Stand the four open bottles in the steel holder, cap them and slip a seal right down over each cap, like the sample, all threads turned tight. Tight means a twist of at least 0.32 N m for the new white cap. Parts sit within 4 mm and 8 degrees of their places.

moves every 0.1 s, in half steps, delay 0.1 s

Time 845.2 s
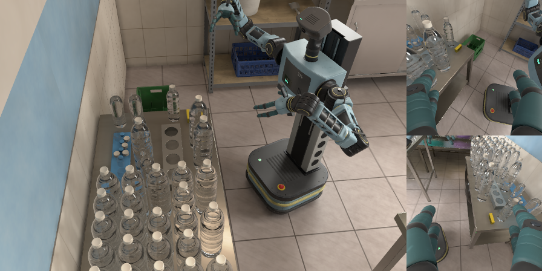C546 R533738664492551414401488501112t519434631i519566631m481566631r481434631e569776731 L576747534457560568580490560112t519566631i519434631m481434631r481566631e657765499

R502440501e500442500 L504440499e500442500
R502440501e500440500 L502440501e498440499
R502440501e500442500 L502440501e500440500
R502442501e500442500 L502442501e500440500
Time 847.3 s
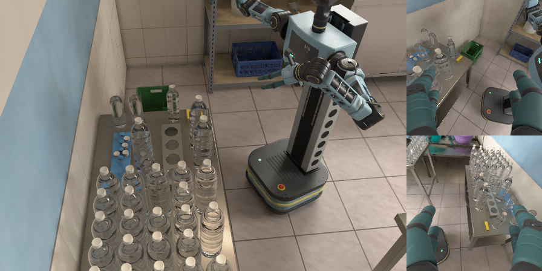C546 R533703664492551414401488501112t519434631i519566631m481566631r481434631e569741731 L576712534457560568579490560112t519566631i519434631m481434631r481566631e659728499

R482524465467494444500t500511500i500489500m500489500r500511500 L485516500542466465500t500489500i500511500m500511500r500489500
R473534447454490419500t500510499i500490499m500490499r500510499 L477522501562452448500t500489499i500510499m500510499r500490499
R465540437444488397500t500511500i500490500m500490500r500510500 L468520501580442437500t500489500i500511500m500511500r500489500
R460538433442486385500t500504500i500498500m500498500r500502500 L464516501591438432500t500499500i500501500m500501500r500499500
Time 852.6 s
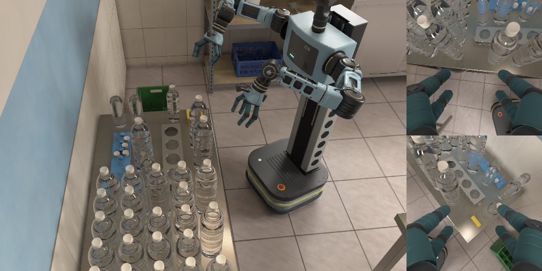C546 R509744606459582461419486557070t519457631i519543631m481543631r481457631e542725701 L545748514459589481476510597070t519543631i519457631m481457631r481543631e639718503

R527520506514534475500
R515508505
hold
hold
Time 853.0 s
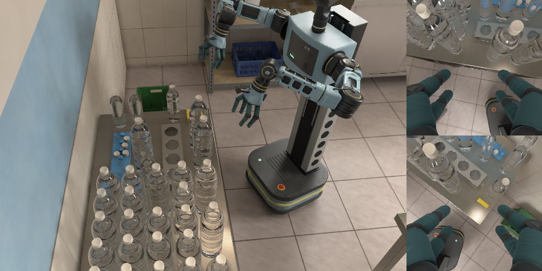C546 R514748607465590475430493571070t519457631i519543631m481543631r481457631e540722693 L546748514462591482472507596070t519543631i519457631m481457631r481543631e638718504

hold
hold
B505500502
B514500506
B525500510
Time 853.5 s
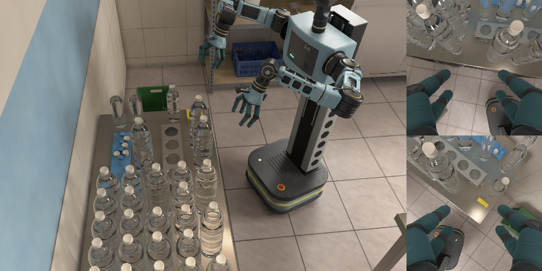C546 R514747607465590475430492571070t519457631i519543631m481543631r481457631e539722692 L546747514462591482472507596070t519543631i519457631m481457631r481543631e638718503

B534499513
B542499516
B548500519
L503498503 B552500521
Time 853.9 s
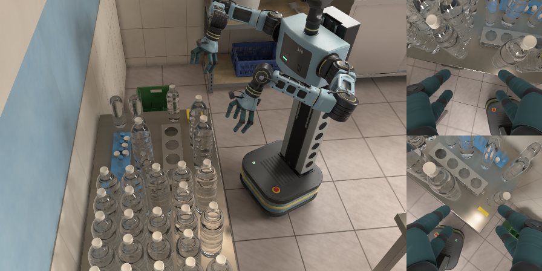C546 R505747598466590474428492569070t519457631i519543631m481543631r481457631e525722683 L539748506462591481469507595070t519543631i519457631m481457631r481543631e630718498

B554500522
B553500521
B551500520
B546500518
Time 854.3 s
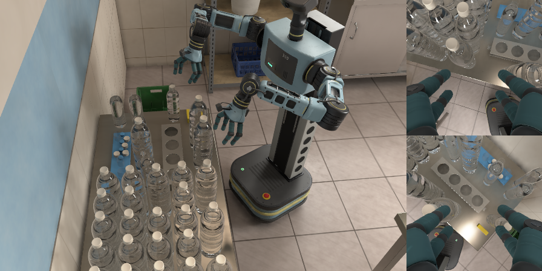C546 R485748577468590472423493564070t519457631i519543631m481543631r481457631e503722665 L526748488464591478463507593070t519543631i519457631m481457631r481543631e619718486

B539500516
B531500512
B522499509
B511499505
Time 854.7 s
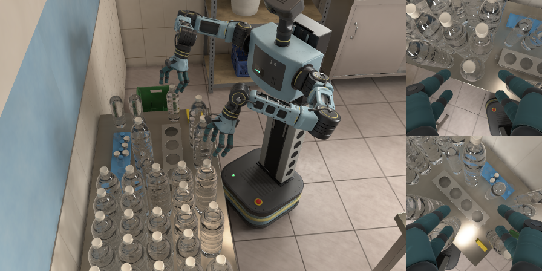C546 R474748562469591471421493560070t519457631i519543631m481543631r481457631e486721650 L518748475465591477459507591070t519543631i519457631m481457631r481543631e611718477

hold
hold
hold
hold
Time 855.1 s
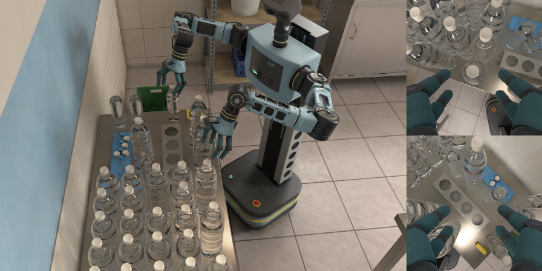C546 R471747559469590470420492559070t519457631i519543631m481543631r481457631e484721648 L517747473465591476458507590070t519543631i519457631m481457631r481543631e610718476

hold
hold
hold
hold
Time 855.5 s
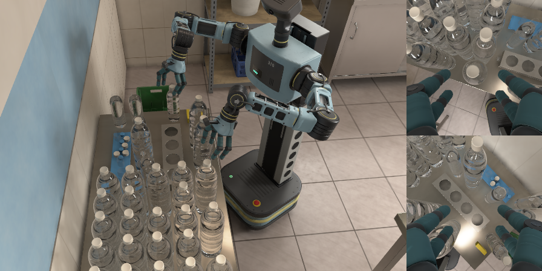C546 R471748559470591470420493559070t519457631i519543631m481543631r481457631e484722648 L516748472465591477458507590070t519543631i519457631m481457631r481543631e609718476

R494504511500504500500 L493502510
R479512519501508498500 L478506518502502501500
R457524537499518497500 L451514535502506501500
R435536555499526497500 L428522551504508501500
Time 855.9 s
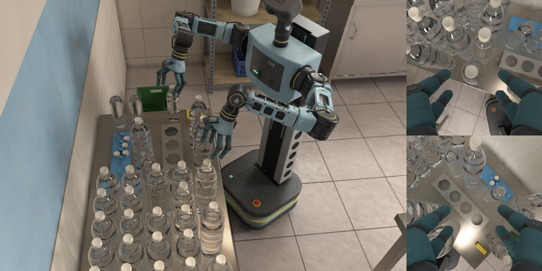C546 R470748560469591471421493561070t519457631i519543631m481543631r481457631e484722649 L516748473465591477458507590070t519543631i519457631m481457631r481543631e608718476

R413548577499536497500 L403532568506510502500
R398558592499542496500 L385540579505512504500e394508538
R394570597497550495500 L372546581506514506500e386514548
R395576599497556497500 L365552575506514506500e385518560
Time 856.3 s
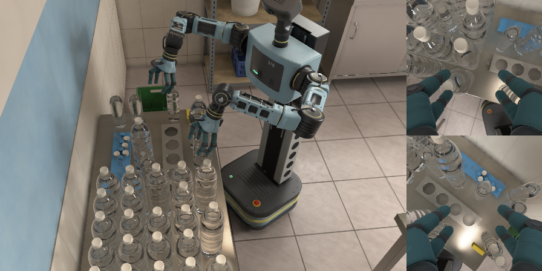C546 R457755570466591476432495573070t519457631i519543631m481543631r481457631e485726657 L502753482464591481462504593070t519543631i519457631m481457631r481543631e595718480

R401580597496562499500 L363560564506514508500e386528569
R405580596496564501500 L362568551504514514500e395536574
R412576588496562501500 L364574539500518527500
R423566579495558503500 L368578528496522541500
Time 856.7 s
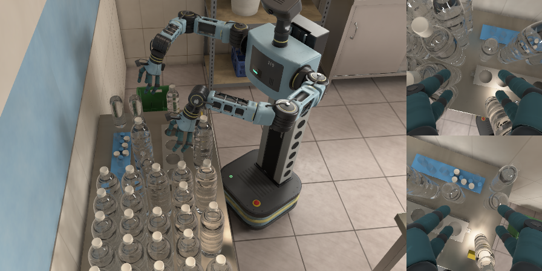C546 R440768586462591485459498591070t519457631i519543631m481543631r481457631e488730665 L479762493460591487470500595070t519543631i519457631m481457631r481543631e577722490

R441550561497546503500 L379574517489524555500
R462532541499532504500 L395568509486524565500
R480516523 L422552503485520560500
R493506510499508502500 L449536501487516548500
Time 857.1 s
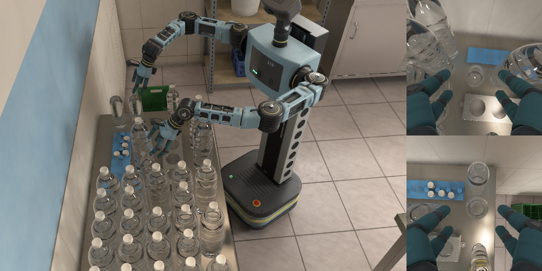C546 R429778597459591494486500599070t519457631i519543631m481543631r481457631e489733667 L457774497438578490482498598070t519543631i519457631m481457631r481543631e569732497

L475518500492510531500
L489508501
hold
hold
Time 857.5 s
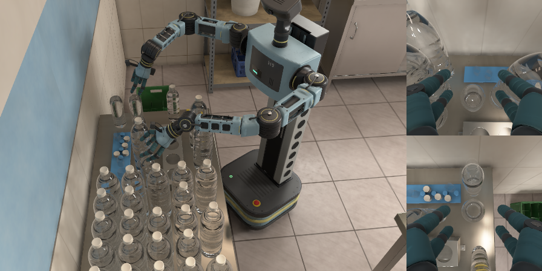C546 R427779599458591495489500599070t519457631i519543631m481543631r481457631e489733668 L450778497422563491489500599070t519543631i519457631m481457631r481543631e570738496

L504498499499500502500
L504498499
hold
hold
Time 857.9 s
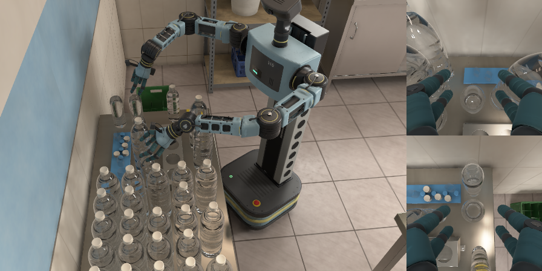C546 R427779599458591495489500599070t519457631i519543631m481543631r481457631e489733668 L450778497422562491489500599070t519543631i519457631m481457631r481543631e570739496

hold
hold
R505498497 L506498500
hold
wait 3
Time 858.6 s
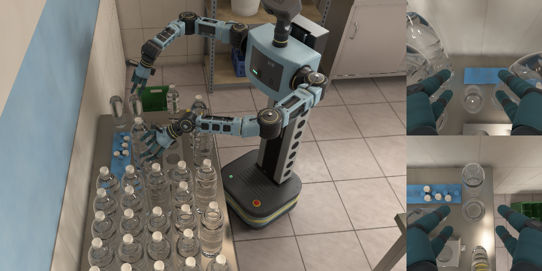C546 R427779598458591495489500599070t519457631i519543631m481543631r481457631e489733667 L450778497422561491489500599070t519543631i519457631m481457631r481543631e570739496

R494512498 L504514499
R487528496e493500487 L504532499
R482554497 L505560497
R482574497 L503578497e493532517
R490588497 L503590499
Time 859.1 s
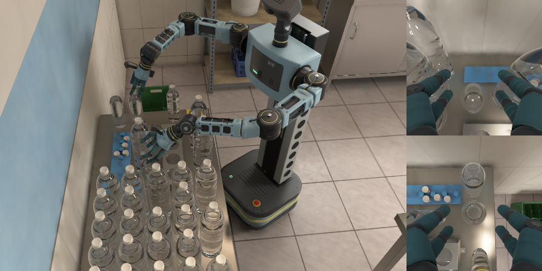C546 R425782598458591495489500599070t519457631i519543631m481543631r481457631e488734666 L450783497422561491489500599070t519543631i519457631m481457631r481543631e570741496

R496590499 L503590499
R502580501 L504578501
R504562501500498500500 L506562500
R504538499 L506538500
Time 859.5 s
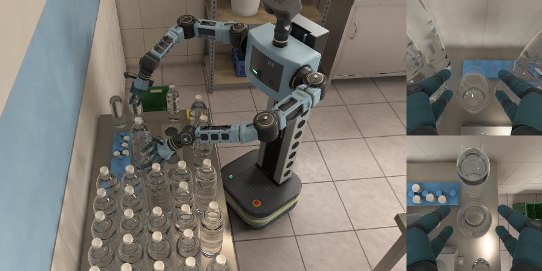C546 R424797597458591496490500599070t519457631i519543631m481543631r481457631e488737664 L450797497422561491489500599070t519543631i519457631m481457631r481543631e568747500

hold
hold
hold
hold
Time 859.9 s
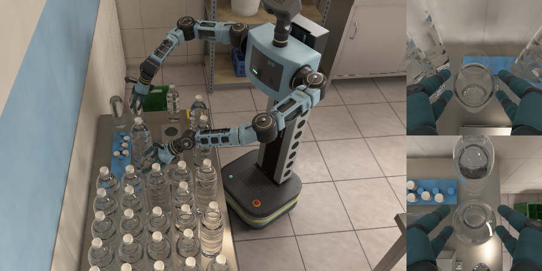C546 R424802597458591495489500599070t519457631i519543631m481543631r481457631e488739664 L450802497422561491489500599070t519543631i519457631m481457631r481543631e568750501

Rt500512500i500489500m500489500r500511500 Lt500488500i500511500m500511500r500489500
hold
Rt500512500i500489500m500489500r500511500 Lt500488500i500511500m500511500r500489500
R504498501t500507501i500489500m500489500r500512500 Lt500490500i500512500m500499500r500501500
Rt500503499i500495499m500496499r500504499 Lt500497499i500504499m500506499r500494499
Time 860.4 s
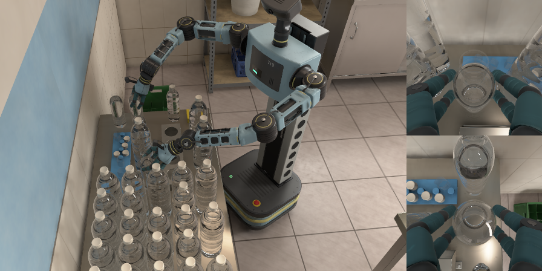C546 R424802597458591495489500599053t519466631i519535632m481535631r481466631e488739664 L450802497422561491489500599052t519534631i519465632m481463632r481537632e568749501

Rt500507498i500490498m500490498r500509498 Lt500494499i500509498m500513498r500488498
Rt500510498i500486497m500486497r500513497 Lt500491498i500514497m500519497r500482497
Rt500510498 Lm500517497r500484497
R503492499 L506492502m500515497
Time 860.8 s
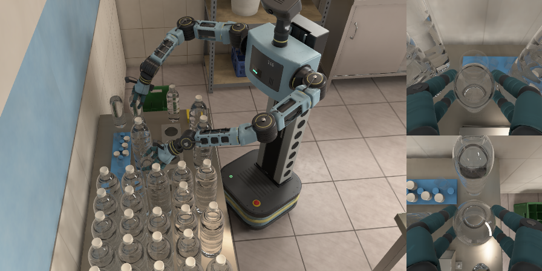C546 R424802598458591495489500599049t519468631i519533631m481532631r481468631e488739664 L450802497422561491489500599048t519532631i519468631m481465631r481535631e568749501

R503480499 L506482502
R503456499 L504462501
R504424499 L504436501
R529414488499496502500 L520420504500502500500e516458469
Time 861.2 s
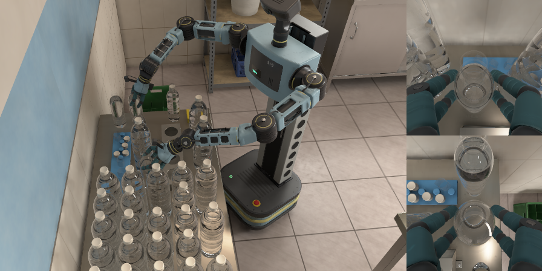C546 R423799597458591495489500599047t519468630i519532631m481532631r481469631e488738664 L449800496422562491489500599046t519531631i519469631m481466631r481534631e568749501

R566424464499488502500 L546414514500504500500
R605444441500474500500 L579426521500510500500
R633458422500462500500e497488495 L612444531500518500500
R650466417500452500500e497490495 L626466533502524501500
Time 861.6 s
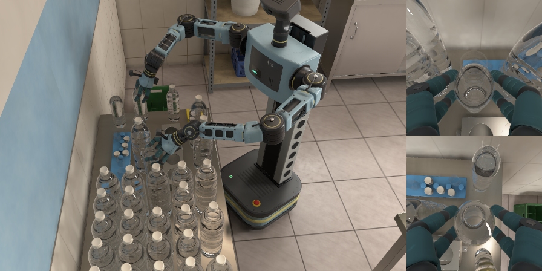C546 R433788592458591492481500598047t519469630i519532631m481532631r481469631e488736666 L456788499422562493492500600046t519531631i519469631m481466631r481534631e574742493

R657474419500446500500e495492488 L621482534502524501500
R650482430500448500500e494496486 L597492531502520501500
R634492441500454500500 L568498523500514500500
R606500456501464498500 L543500516500510500500
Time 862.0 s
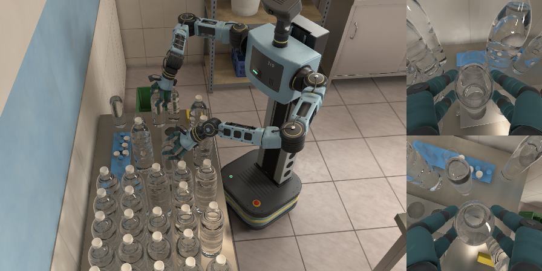C546 R454785580461590482457499590047t519469630i519532631m481532631r481469631e488734666 L473785503421561502502500600046t519531631i519469631m481466631r481534631e590740481

R579504470501474498500
R552502483501482498500
hold
hold
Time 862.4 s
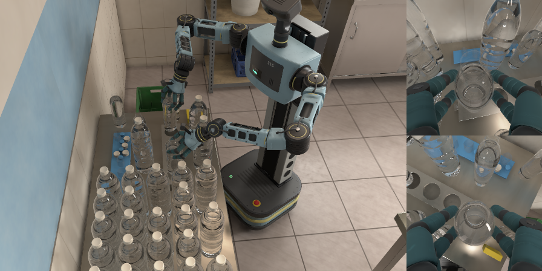C546 R469785574465591476442499581047t519469630i519532631m481532631r481469631e487735664 L478785505421561505507500600046t519531631i519469631m481466631r481534631e594740480

R506496500
hold
hold
R503506499498500499500 L504506501
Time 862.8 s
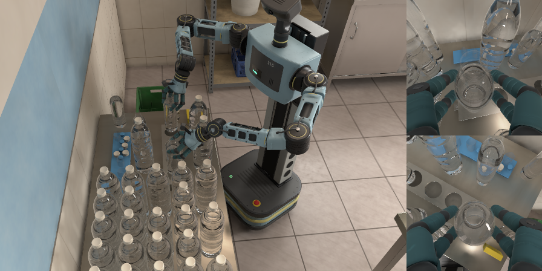C546 R470785573466591476441499581047t519469630i519532631m481532631r481469631e487735663 L478785505421561505507500600046t519531631i519469631m481466631r481534631e594740479

R501516498 L504516501
R501528498 L504530501
R501536498 L504538501
R502544501 L504546501
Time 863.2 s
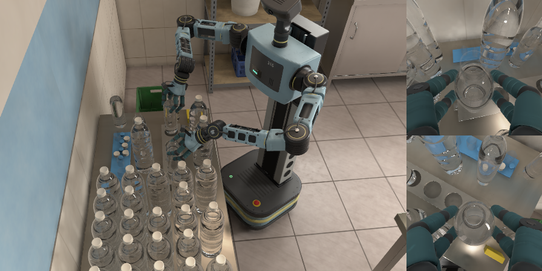C546 R469789573466591475441500581047t519469630i519532631m481532631r481469631e487736663 L478789505421561505507500600046t519531631i519469631m481466631r481534631e594742480

R504548501 L506550502e491522508
R506544502 L506546502
R506538502 L506540502
R504528501 L506530502
